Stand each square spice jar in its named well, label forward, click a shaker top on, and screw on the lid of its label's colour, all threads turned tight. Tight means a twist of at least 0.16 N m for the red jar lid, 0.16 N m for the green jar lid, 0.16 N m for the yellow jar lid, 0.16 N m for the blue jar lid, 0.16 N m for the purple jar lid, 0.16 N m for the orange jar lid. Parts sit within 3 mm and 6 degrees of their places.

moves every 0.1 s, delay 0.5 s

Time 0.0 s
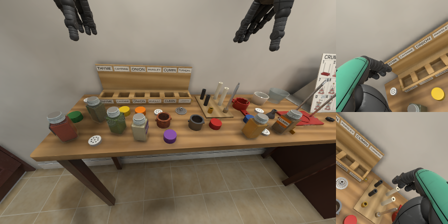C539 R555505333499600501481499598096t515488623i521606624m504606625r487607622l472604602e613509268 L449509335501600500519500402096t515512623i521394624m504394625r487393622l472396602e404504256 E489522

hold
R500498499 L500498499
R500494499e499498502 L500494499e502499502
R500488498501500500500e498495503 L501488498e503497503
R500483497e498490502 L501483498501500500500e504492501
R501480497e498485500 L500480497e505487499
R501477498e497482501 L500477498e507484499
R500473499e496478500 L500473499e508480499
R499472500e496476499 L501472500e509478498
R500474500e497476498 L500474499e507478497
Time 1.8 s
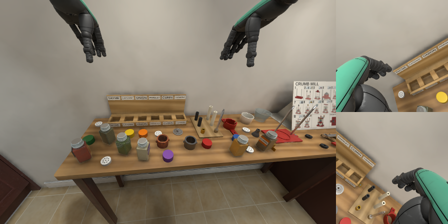C532 R553509345499600501480498598096t515488623i521606624m504606625r487607622l472604602e607517281 L446513346501600501520501402096t515512623i521394624m504394625r487393622l472396602e408514267 E489522

R500476500e497476498 L500477500e506477497
R499476500e496477498 L500476500e506477497
R499480500e497480498 L500480500e505480498
R500482500e497482499 L500482500e505482499
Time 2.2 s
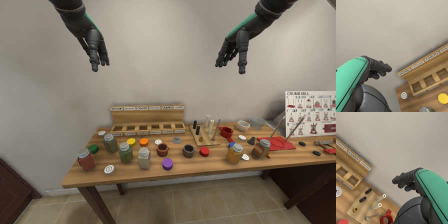C529 R551511350499600502480498598096t515488623i521606624m504606625r487607622l472604602e605519285 L445515352501600501520501402096t515512623i521394624m504394625r487393622l472396602e410515271 E489522

R500480501e497481499 L499480501e505480498
R500479501e497480499 L500479501e506480498
R500481500e497481499 L500481500e505482499
R500482499499500500500e497483499 L500483500e504484499
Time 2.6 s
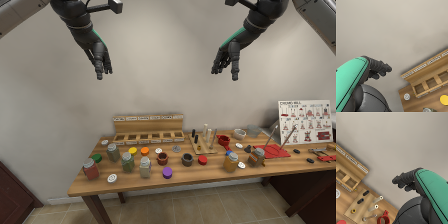C527 R550513355499600502480498598096t515488623i521606624m504606625r487607622l472604602e603521289 L444517357501600501520501402096t515512623i521394624m504394625r487393622l472396602e412518274 E489522

R500482500e497483500 L500482500e504482498
R500481501e497483500 L500482500e505482499
R500482501e497484500 L500483500499500500500e505483499
R500483500e498484500 L500483500e505483500
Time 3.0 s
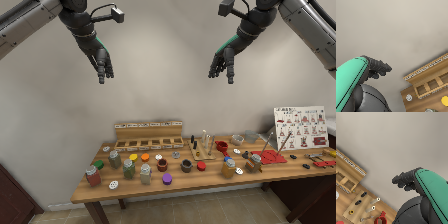C525 R549515359499600502480498598096t515488623i521606624m504606625r487607622l472604602e601523292 L443518360501600501520501402096t515512623i521394624m504394625r487393622l472396602e413519276 E489522

R500479500e497482500 L500479500e505481500
R500476500e496480501 L500477500e505479500
R499478500e496480501 L500478500e505479500
R499482500e497484501 L500482501e504483500
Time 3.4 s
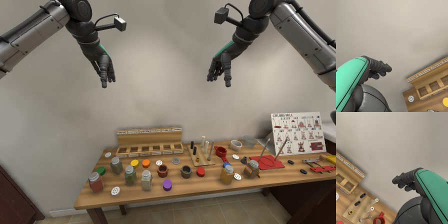C524 R549515361499600501480499598096t515488623i521606624m504606625r487607622l472604602e599524294 L442519363501600501520501402096t515512623i521394624m504394625r487393622l472396602e415521278 E489522

R500486501e498487501 L500486501e503487501
R500489501e498491502 L500489501e502491501
R500494501e497497502 Le502498502
Re498501502
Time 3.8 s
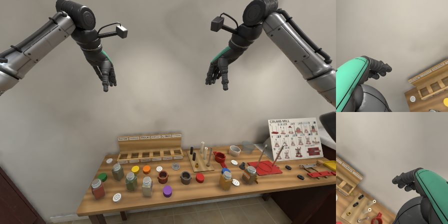C523 R548517364499600501480499598096t515488623i521606624m504606625r487607622l472604602e597528297 L442521365501600500520500402096t515512623i521394624m504394625r487393622l472396602e416523280 E489522

hold
hold
hold
hold
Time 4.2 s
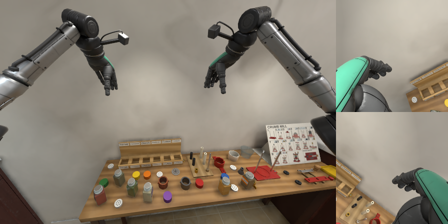C522 R548519366499600501480499598096t515488623i521606624m504606625r487607622l472604602e596531299 L442524367501600500520500402096t515512623i521394624m504394625r487393622l472396602e417526282 E489522

E502507
E508529
E517562
E526596
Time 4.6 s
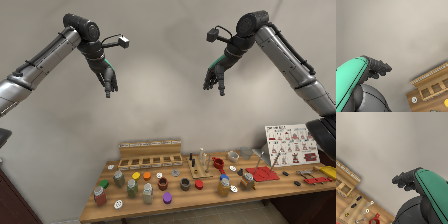C522 R548521366499600501480499598096t515488623i521606624m504606625r487607622l472604602e596533300 L442525367501600500520500402096t515512623i521394624m504394625r487393622l472396602e417528283 E489522

E532618
E534624
E530609
E521578
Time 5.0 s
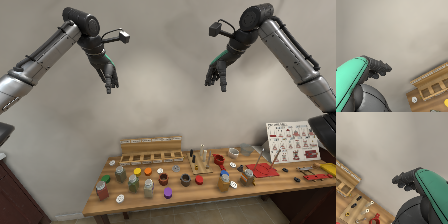C527 R551519365499600501482499598096t515488623i521606624m504606625r487607622l472604602e597530298 L445523369501600500518500402096t515512623i521394624m504394625r487393622l472396602e418526285 E490527

hold
hold
hold
hold
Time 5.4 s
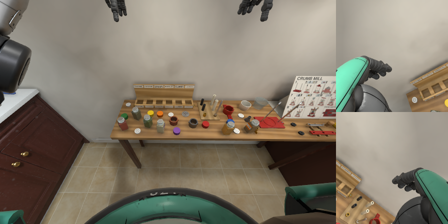C551 R567510363500600501494499600096t515488623i521606624m504606625r487607622l472604602e605521290 L462514379501600500506500400096t515512623i521394624m504394625r487393622l472396602e426517299 E497551

hold
hold
R499503501501500498500 L497501501501499501500
R494519511506502491500 L484511507505496505500
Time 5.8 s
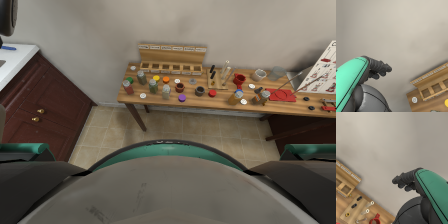C563 R574506362500600501500499600096t515488623i521606624m504606625r487607622l472604602e608518288 L471510384501600500500500400096t515512623i521394624m504394625r487393622l472396602e430513306 E500563

R488539521513504482500 L468525514511494510500
R483559521519499472500 L456541515516498517500
R480571512520492468500 L453552509518504522500
R480581494513485475500 L458564491514511521500
R482585479502482485500e523525469 L467572472508515517500
R485585468493483496500e520518468 L479576455501517512500e443537451
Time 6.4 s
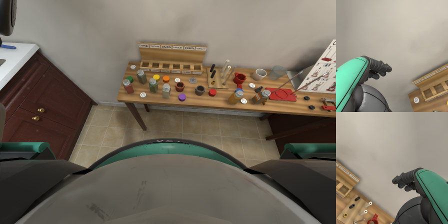C563 R574509364504600504501496600096t515488623i521606624m504606625r487607622l472604602e608519288 L468512386498600503502503400096t515512623i521394624m504394625r487393622l472396602e428515306 E500563

R486583463486485504500e517514470 L489577446495517507500e451526448
R487577458482489510500 L496572440490516502500e460513449
R488573455481492513500 L500572437486513499500e467508452
R491554461484495512500 L502564436483510495500e473500456
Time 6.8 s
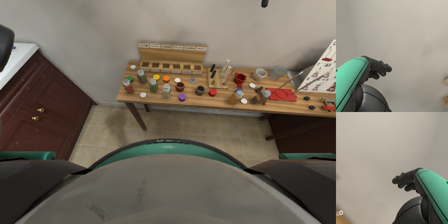C564 R568536370539587529487474596096t515488623i521606624m504606625r487607622l472604602e614531281 L450532389473593525494525403096t515512623i521394624m504394625r487393622l472396602e409531299 E500563

R495534473489498509500 L502555439483506493500
R498515486 L501532461488503494500
R499505495498500502500 L501513484
hold
